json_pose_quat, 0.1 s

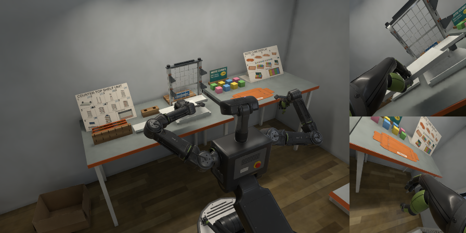R 290 -582 866, 7 -5 -100, 86 -50 8, 42, tips 15 18 124, 24 75 125, 6 75 125, -10 40 66, -21 39 59. L 540 103 947, 50 -3 -86, -86 5 -50, 0, tips 16 -39 124, 23 -52 126, 4 -52 125, -12 -53 121, -28 -49 109. Base. Camera -766 670 1798, 79 -31 -53, -41 -91 -7
{"right": {"position": [0.290, -0.582, 0.866], "rotation": [0.037, 0.866, 0.498, 0.018], "gripper": 0.042, "thumb": [0.015, 0.018, 0.124], "index": [0.024, 0.075, 0.125], "middle": [0.006, 0.075, 0.125], "ring": [-0.010, 0.040, 0.066], "little": [-0.021, 0.039, 0.059]}, "left": {"position": [0.540, 0.103, 0.947], "rotation": [0.179, -0.661, 0.704, -0.189], "gripper": 0.000, "thumb": [0.016, -0.039, 0.124], "index": [0.023, -0.052, 0.126], "middle": [0.004, -0.052, 0.125], "ring": [-0.012, -0.053, 0.121], "little": [-0.028, -0.049, 0.109]}, "base": [0.000, 0.000, 0.000]}

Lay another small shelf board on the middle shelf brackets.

{"right": {"rotation": [0.037, 0.866, 0.498, 0.017], "middle": [0.006, 0.076, 0.125], "little": [-0.021, 0.040, 0.059]}, "left": {"position": [0.543, 0.058, 0.980], "rotation": [0.180, -0.661, 0.701, -0.198], "gripper": 0.001, "thumb": [0.017, -0.059, 0.115], "index": [0.020, -0.040, 0.120], "middle": [0.004, -0.045, 0.121], "ring": [-0.012, -0.051, 0.120]}}
